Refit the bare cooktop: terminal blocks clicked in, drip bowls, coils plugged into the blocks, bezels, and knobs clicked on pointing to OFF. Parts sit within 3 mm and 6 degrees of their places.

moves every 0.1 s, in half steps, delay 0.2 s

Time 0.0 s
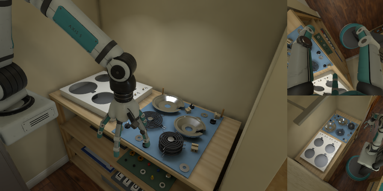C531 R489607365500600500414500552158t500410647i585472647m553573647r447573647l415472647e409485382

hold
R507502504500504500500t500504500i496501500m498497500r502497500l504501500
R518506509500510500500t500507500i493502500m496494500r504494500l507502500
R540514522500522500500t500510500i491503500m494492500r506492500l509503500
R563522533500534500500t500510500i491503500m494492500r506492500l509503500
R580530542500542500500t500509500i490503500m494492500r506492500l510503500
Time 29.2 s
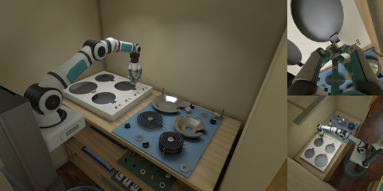C531 R489651566500600499581500442009t500486646i523493646m507510646r493509646l477492646e439566479

hold
hold
Rm491484489
hold
hold
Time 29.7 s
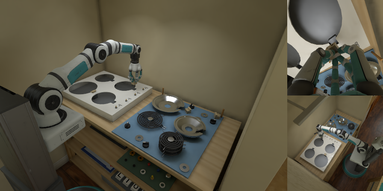C531 R490652568500600500581500442009t500486646i523493646m507510646r493509646l477493646e439571481

R501496496
hold
hold
hold
Ri480505490m492483488
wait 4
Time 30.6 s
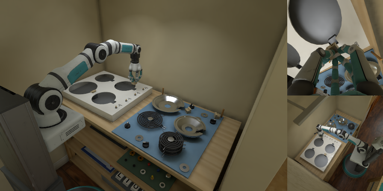C531 R490652568500600500581500442009t500486646i523493646m507509646r494509646l477493646e439571481

R499512496
R499530496502498501500
R497540497
R499542498501498502500
R499538498i480505489r508483488
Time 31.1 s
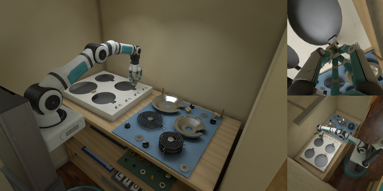C531 R490655568500600500582500442009t500486646i523493646m507509646r494509646l477493646e439571481

R499530496
R499518496
R499512496
hold
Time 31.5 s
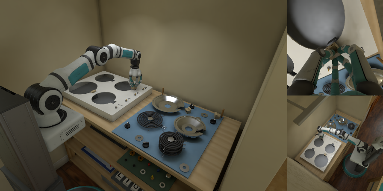C531 R489664568499600501582501443009t500486646i523493646m507509646r494509646l477493646e440575482

hold
hold
R501504496
R501514496r507483488l520504489
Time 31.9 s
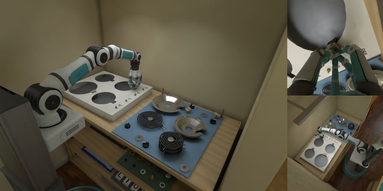C531 R489666568499600501582501443009t500486646i523493646m507509646r494509646l477493646e440576482

R501518498
R501518498
R499518496
R499518496
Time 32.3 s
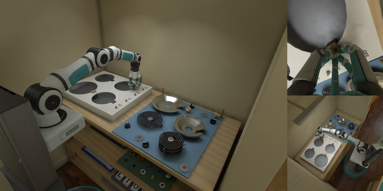C531 R489669568499600501582501443008t500486646i523493646m507509646r493509646l477492646e440577482

R499524496
R499526496i481506490m488484487r512483487l519507490
hold
hold
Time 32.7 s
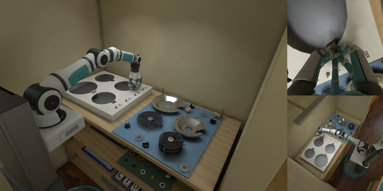C531 R489670568499600502582502443009t500486646i523493645m507510646r493509646l477492645e441579483

R499516496
R499508496
R499502496
R499498496
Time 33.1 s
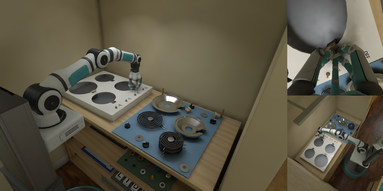C531 R489670568499600501582502443008t500487646i523494645m506510646r494510646l477493645e441579483

hold
hold
R499498498t500508496i490503495m494492494r506491494l510503495
R499496498t500501500i499500500m499500500r500499500l501500500
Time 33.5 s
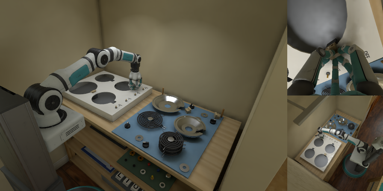C531 R489670568499600501582501443008t500486646i523493645m506510646r494510646l477493645e441578483

Rt500499500i501500500m500501500r500501500l499500500
R499496496
R499494496t500499499i500500499m500500499r500500499l500500499
Ri500500499m500500499r499500499l499500499
Rt500495500i504498500m503503499r497503499l495498500
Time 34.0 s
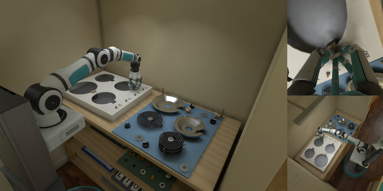C531 R489669568499600501582501443013t500485647i525493646m508512647r493512647l475492646e441578482

Rt500489500i509496500m509511499r491510499l492497500
Rt500489500i510496500m510512500r490512500l492497501
Rt500492500i506497501m507508501r493509501
R501496498t500501500i499500501m500500501r500501501l501500501
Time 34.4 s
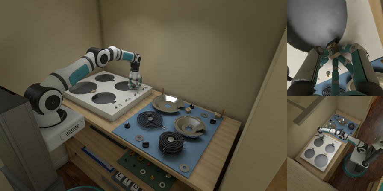C531 R489669568499600501582501443022t500479646i529491646m510515645r490515645l471491646e440577482

R501482496i493502501m498498501l505501501
R504468495500498500500i490503500m498497500r502497500l509503500
R520458489503490497500t500501500i498501499l502501499
R541456481505482491500t500506498i493502497m495493497r505492497l508502497
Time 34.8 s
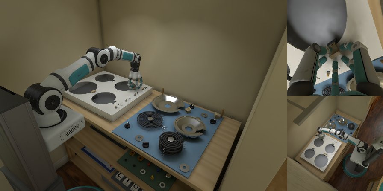C531 R489668568499600501582501443036t500475646i532490647m515521646r485521646l469490647e440577482

R565466469508474488500t500500501i497501500m499499500r500499500l502501500
R581480463508466486500t500499501l503501501
R593492460507462481500i498501501l501501501
R593498460508462479500r499502501
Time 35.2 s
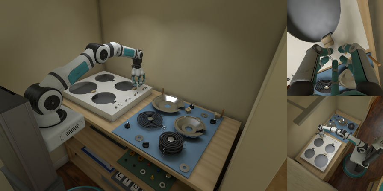C531 R498660564504600504589498454026t500479645i525492645m512517645r488516645l476492645e442570479

R591498460507462481500l501500500
R593498460506462479500
R593500460505462476500
R591500460503462476500
